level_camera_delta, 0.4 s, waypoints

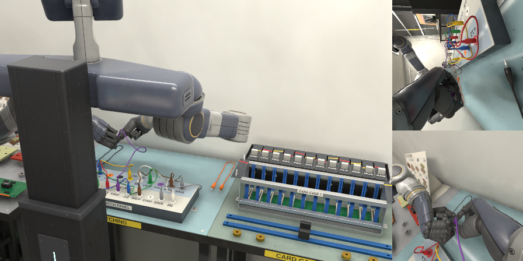R -282 658 1466, -74 64 -20, -13 16 98, 0, tips 13 39 124, 17 58 125, 6 45 63, -10 43 56, -22 42 51. L -288 688 1463, 74 61 27, -34 0 94, 0, tips 17 -36 107, 19 -52 108, 6 -44 65, -10 -42 58, -22 -41 53. Base. Camera 787, 0 39 92, 100 -1 0

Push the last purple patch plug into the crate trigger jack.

R500500500t505528487i504472486m500500500r500500500l500500500 L500500500500500500506t500504500i499490500m500500506r500503504l501502503
